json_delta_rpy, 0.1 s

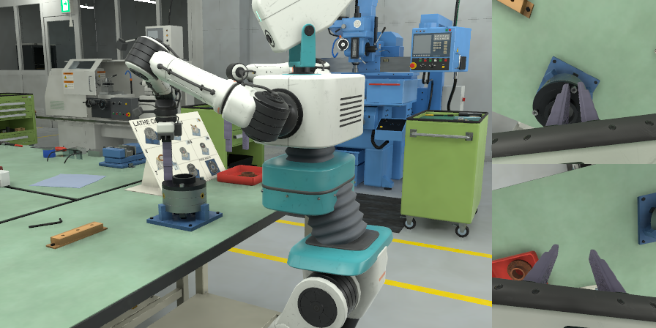R 424 -260 978, 0 0 -100, 35 94 0, 64. L 482 51 931, 0 0 -100, 59 -81 0, 17. Base. Camera -457 1191 1256, 49 -85 -20, -86 -50 0

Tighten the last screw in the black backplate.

{"right": {"grip": 0.51}, "left": {"rotation": {"roll": 0.0, "pitch": 0.0, "yaw": 1.4}, "grip": 0.00}}
